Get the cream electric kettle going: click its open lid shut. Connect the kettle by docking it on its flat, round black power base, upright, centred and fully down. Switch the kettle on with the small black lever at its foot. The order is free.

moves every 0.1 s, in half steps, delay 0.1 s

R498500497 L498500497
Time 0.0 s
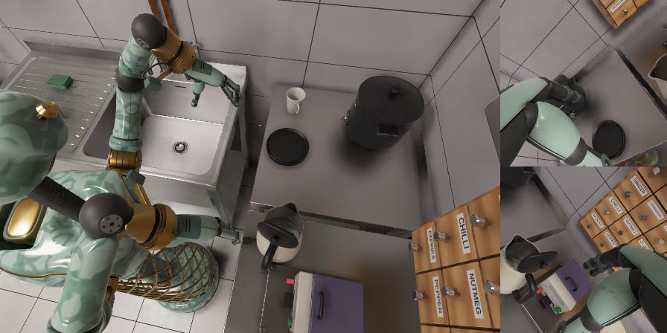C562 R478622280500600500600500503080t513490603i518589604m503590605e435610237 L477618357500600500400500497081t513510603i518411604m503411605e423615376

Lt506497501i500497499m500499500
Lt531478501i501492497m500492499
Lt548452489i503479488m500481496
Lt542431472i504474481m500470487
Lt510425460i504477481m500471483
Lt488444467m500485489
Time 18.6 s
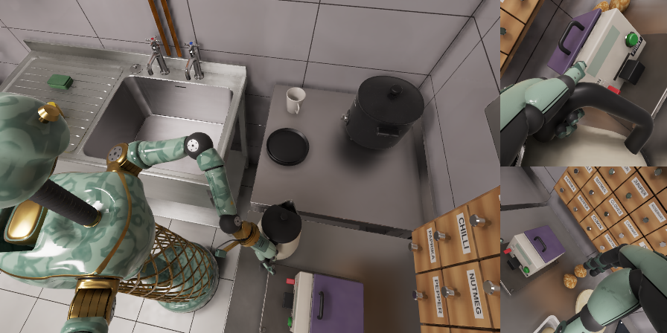C562 R472622227500600500600500503080t513490603i518589604m503590605e424624208 L509706288510599507411506545000t554418565i518463567m504467564e462643344

L502478506521502484500
L499470506520502482500
L496458505518502483500
L494444506515500486500i500502493
L492434503509500489500m500500491
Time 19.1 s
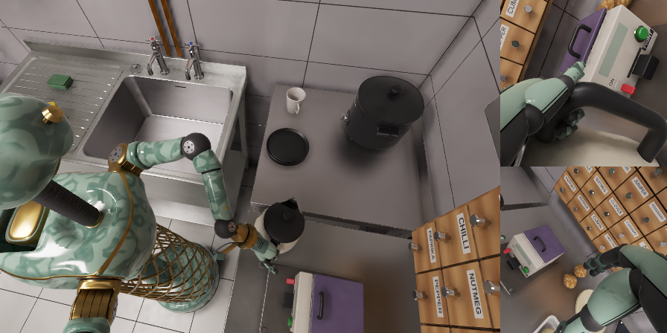C562 R472623226500600500600500503080t513490603i518589604m503590605e424624208 L511700289522596518413511547000t554418564i518464567m504468564e461639341

L494442502509502492500
L495462503e499498491
Le503506491
L498492504507500496500i500502493m500500491
hold
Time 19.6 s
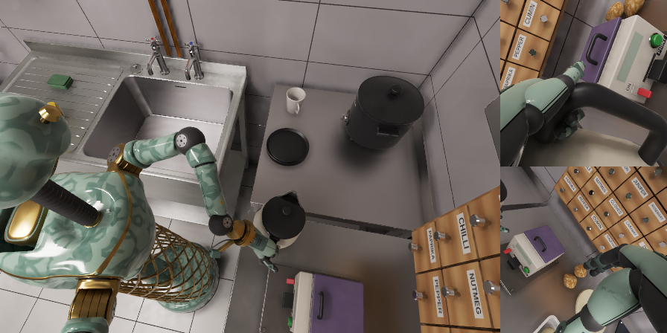C562 R472622227500600500600500503080t513490603i518589604m503590605e424624208 L511691289525595520413513548000t554417564i518464566m505469563e459634342

L494492502
L492490510505500497500
L495488525499498496500i500501493
L499484546494498494500
L505482566489498495500
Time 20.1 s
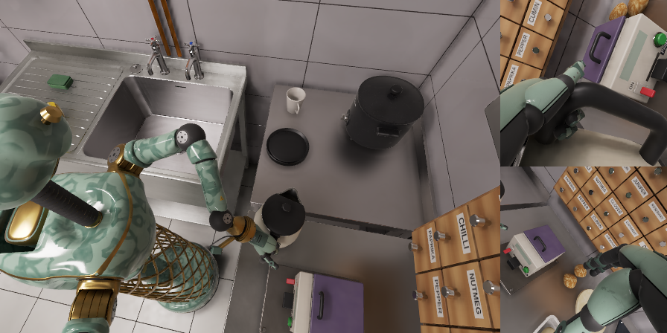C562 R472623226500600500600500503080t513490603i518589604m503590605e424624208 L511691292526595516413516547000t554417564i518465566m505469563e458633344

L508482585487496494500
L512484598487496494500
L512486602489496495500i500501493m500499491
L514486601495494496500m500499491
L517488599501494497500i500501493
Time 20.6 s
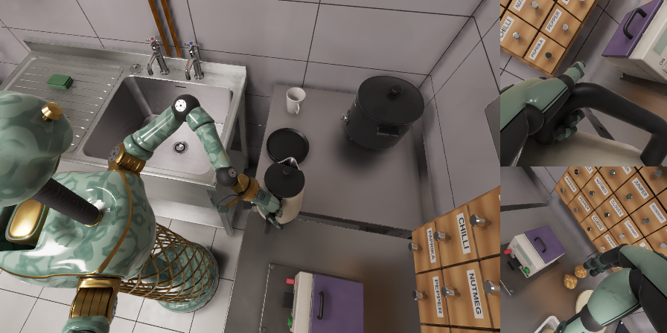C562 R472622227500600500600500503080t513490603i518589604m503590605e424624208 L515688316529596501412526540000t554418564i518465565m505470562e453635368

L519492598505494497500e476518547
L519494598508494497500i500501493m500499491e479516538
L519494598508494497500i500501493e482508524
L519494598508494497500m500499491e485506517
L519496598508492497500e492508513
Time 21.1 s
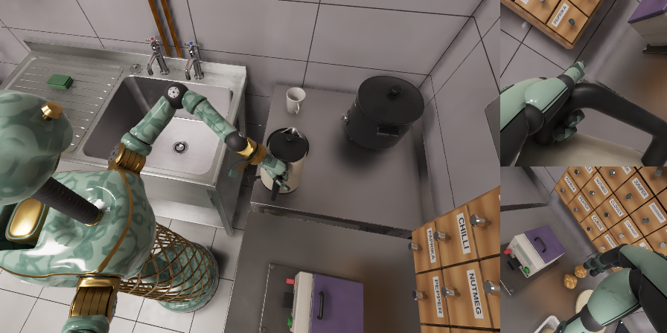C562 R472622227500600500600500503080t513490603i518589604m503590605e424624208 L522689344530596500411528535000t554418564i518466565m505471561e444639383

L519498595509494499500i500501493
L518498593509494499500m499499491
L516498586508494497500i500501493
L512502573
L510506558509498499500
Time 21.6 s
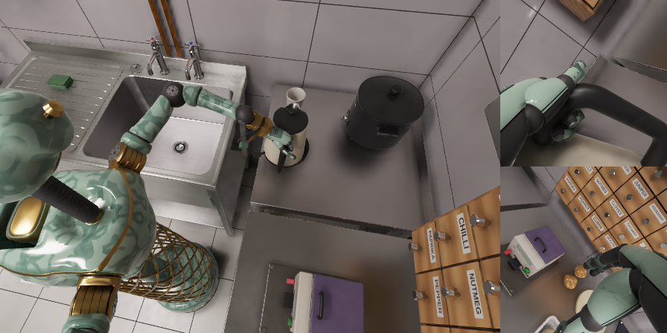C562 R472622228500600500600500503080t513490603i518589604m503590605e424624208 L527691371529596502408528529000t554418564i518467564m504471560e439644389

L506510546509498499500i500501493m500499491
L504512531509498499500
L502510521
L498504511i500501493
L494496502
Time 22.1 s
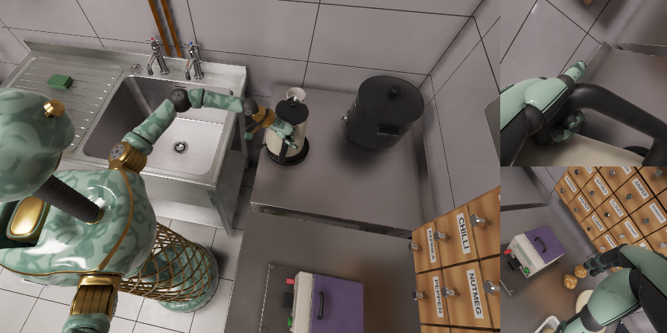C562 R472622227500600500600500503080t513490603i518589604m503590605e424625207 L530697383529596503408527528000t554418564i518467564m505472559e441651389

L493490497511500498500
Li500501493m500498491
L492490496509500499500
L492490496509500499500
hold
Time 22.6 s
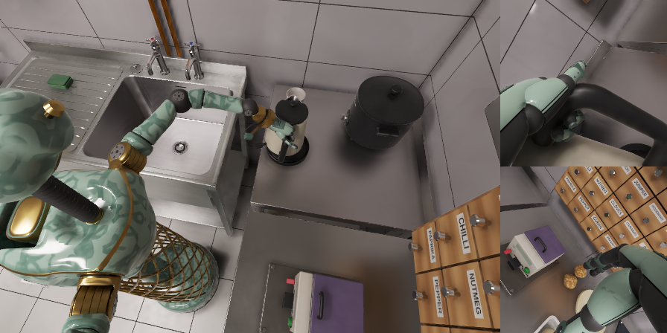C562 R472622227500600500600500503080t513490603i518589604m503590605e424625207 L530697383530595505408527529000t554418564i518468563m505472559e441651389

L494488494509500499500
hold
hold
L504496492
L516500487
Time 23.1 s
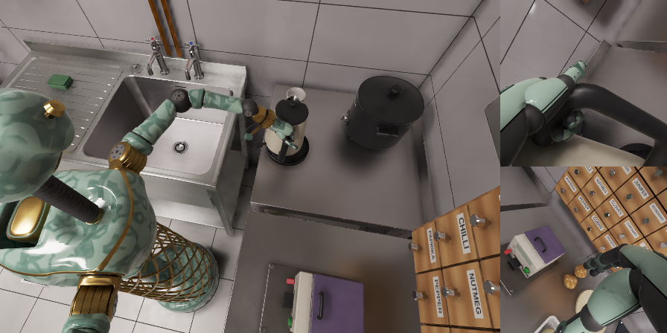C562 R472622227500600500600500503080t513490603i518589604m503590605e424625208 L531697383530595505408527529000t554418564i518468563m505472559e441651389

L519504485i500501493
L516506487
L504506492
L493502497
L486500500507500496500
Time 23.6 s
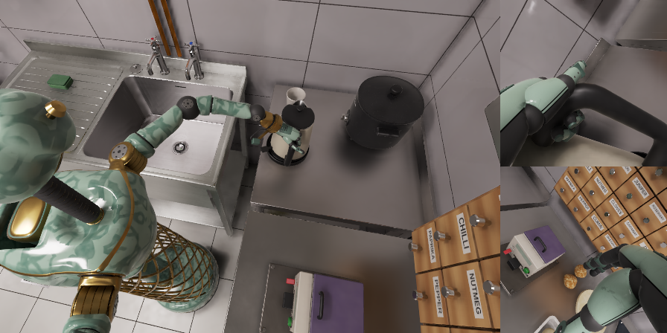C562 R473623227500600500600500503080t513490603i518589604m503590605e424625208 L536701381530595505408527529000t554418564i518468563m505472559e447654385

L483498499506500494500
L483498497506500494500
L486498497506500494500
L491498497
Li500501493
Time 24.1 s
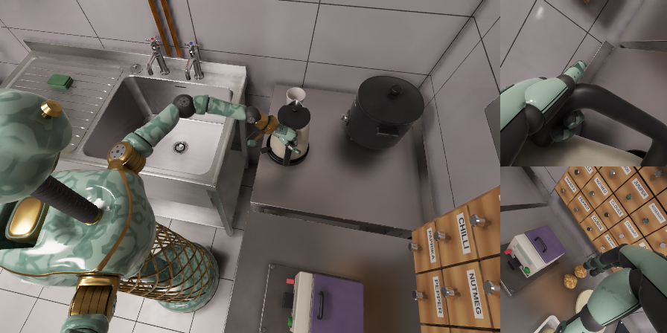C562 R472622227500600500600500503080t513490603i518589604m503590605e424625208 L534702381535594504410532529000t555418564i518468563m505472558e444655387

hold
Lm499498491
L494504499498500501500m499499492
L492504498i500497503m500496505
L487502499501500502500t499501502i500482517m500482525
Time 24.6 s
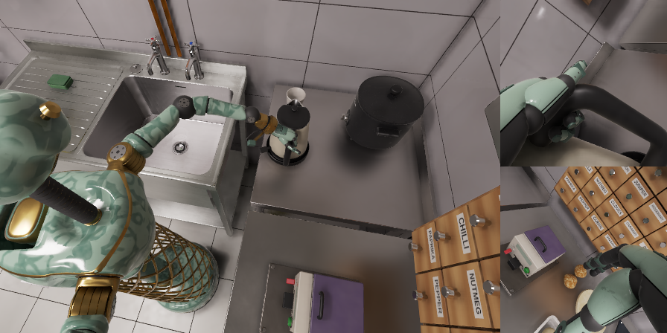C562 R472622227500600500600500503080t513490603i518589604m503590605e424624208 L534703381534594502410533528000t555419565i518468562m504473557e444656388

L489502498501500502500i501469524m500460535
L489504495499500503500t500501502i501470519m500458528
L491504497498500501500i501477509m500472512
L489500498497500499500i501489503
L490498499i500496501
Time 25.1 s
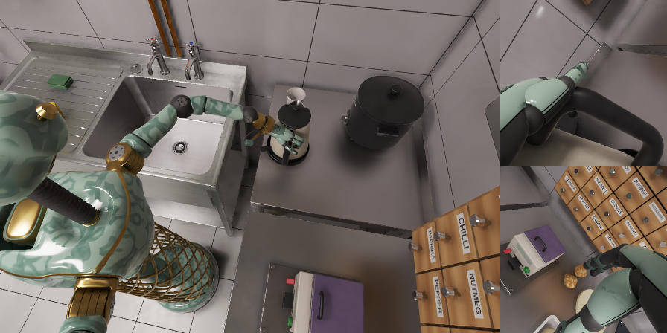C562 R472623227500600500600500503080t513490603i518589604m503590605e425624208 L531703381533594500409532527000t554420567i519434588m504431593e443656389

hold
hold
hold
hold
L496500498
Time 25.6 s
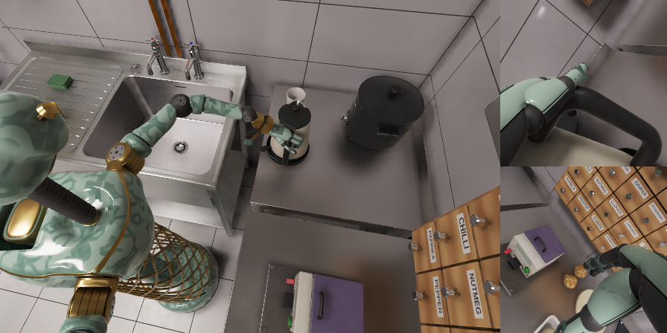C562 R472622227500600500600500503080t513490603i518589604m503590605e424624208 L531703381534594500409532527000t554420567i519432588m504430593e442656389

hold
hold
hold
hold
L495498496
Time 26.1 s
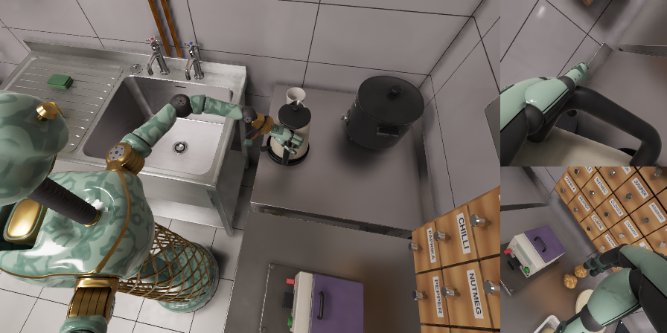C562 R472622227500600500600500503080t513490603i518589604m503590605e424624208 L531703381534594500409532527000t554420567i519432588m504430593e442656389

L496500493
hold
hold
L498496497
L506490494
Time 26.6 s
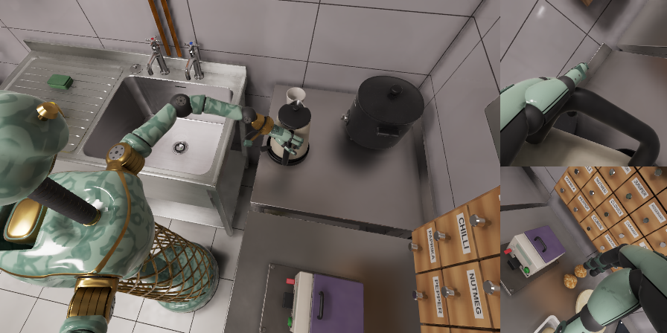C562 R472622227500600500600500503080t513490603i518589604m503590605e424624208 L531703380533594500409532527000t554420567i519432588m504430593e442656389

L513482491
L503464493
L488446496
L473436499
L461438502501498502500e471474517
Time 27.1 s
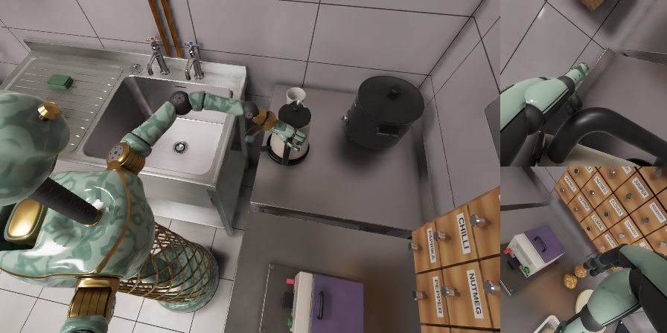C562 R472622227500600500600500503080t513490603i518589604m503590605e424624208 L532694379534594500409532527000t554420567i519432588m504430593e442652389

L438458515504496507500
L418482525507496510500
L407500533509496511500
L403510535512494514500
L405524534510494515500
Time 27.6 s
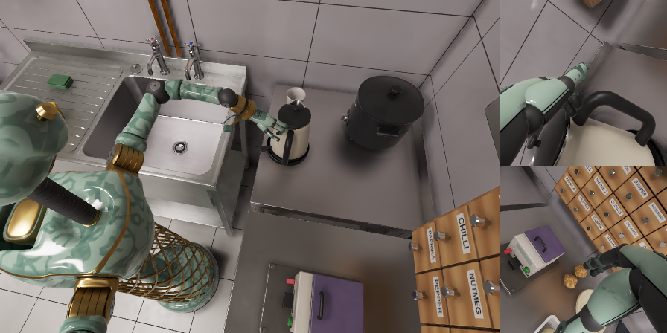C562 R472622227500600500600500503080t513490603i518589604m503590605e424624208 L512687385527596507406524525000t554420567i519432588m504430593e426648397

L414540533509494513500
L441562527508496512500
L472582519505498508500
L495592511
L509594506
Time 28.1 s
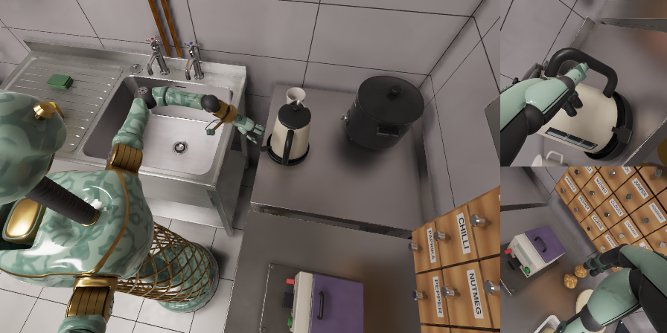C562 R472622227500600500600500503080t513490603i518589604m503590605e425624208 L496703393518597514404514522000t554420567i519432588m504430593e412660401

L512590504
L511582502
L507562500
L504538499
L500516500
